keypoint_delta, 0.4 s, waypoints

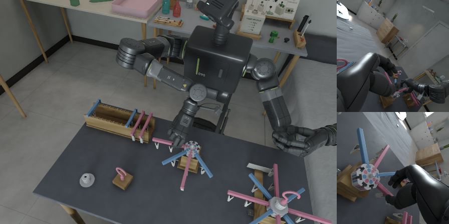R 77 724 516, -26 96 7, -28 -1 -96, 23, tips 15 27 124, 24 66 126, 7 66 126, -10 41 61, -22 40 56. L 384 530 420, -87 19 47, 48 1 88, 23, tips 15 -28 124, 23 -66 125, 6 -66 125, -10 -40 66, -21 -39 59. Base. Camera 861, 4 73 68, 100 -6 0

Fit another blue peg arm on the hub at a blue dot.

R432463547488500491511501478t500500500i500499500m500500499r500500504l500500502 L500499501502501503497501495t500500500i500500500m500500500r500500500l500500500 B500500500
